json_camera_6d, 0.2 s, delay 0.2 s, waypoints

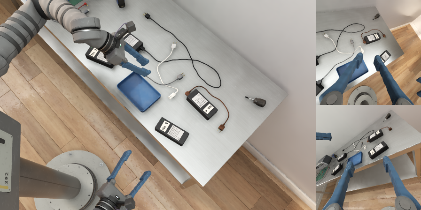R -73 208 871, 45 -58 68, 64 74 21, 88. L -48 -137 905, 64 32 70, 14 85 -51, 34. Camera 1063, 3 -37 -93
{"right": {"position": [-0.073, 0.208, 0.871], "rotation": [0.622, -0.337, -0.707, 0.639, 0.740, 0.210], "gripper": 0.088}, "left": {"position": [-0.048, -0.137, 0.905], "rotation": [0.757, -0.424, -0.497, 0.137, 0.847, -0.513], "gripper": 0.034}}

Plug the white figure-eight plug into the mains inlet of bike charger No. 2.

{"right": {"position": [-0.059, 0.180, 0.890], "rotation": [0.705, -0.287, -0.648, 0.517, 0.834, 0.193], "gripper": 0.088}, "left": {"position": [-0.029, -0.130, 0.931], "rotation": [0.791, -0.458, -0.405, 0.218, 0.830, -0.513], "gripper": 0.034}}
